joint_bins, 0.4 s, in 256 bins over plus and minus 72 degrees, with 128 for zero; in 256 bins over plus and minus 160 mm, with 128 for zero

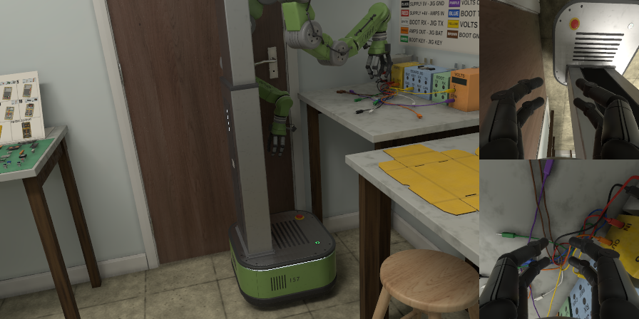R joints -25 10 37 71 107 163 109, 502 2 941, 1 1 -100, 92 38 1, 30, tips 18 -23 147, 18 23 147, -18 23 147, -18 -24 147. L joints -9 -42 3 92 159 81 -105, 56 192 599, -25 0 -97, 0 -100 0, 50, tips 18 33 146, 18 -33 146, -18 -33 146, -18 33 146. Torso joints 745. Base. Camera -407 -1714 1305, 14 93 -35, 98 -19 -10

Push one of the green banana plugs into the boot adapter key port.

142 92 156 137 128 129 180 62 128 128 128 128 128 128 128 128 128 128 128 128 128 128 128 128 128 128 128 102 128 128 128 128 128 128 128 128 128 128 128 128 128 128 128 128
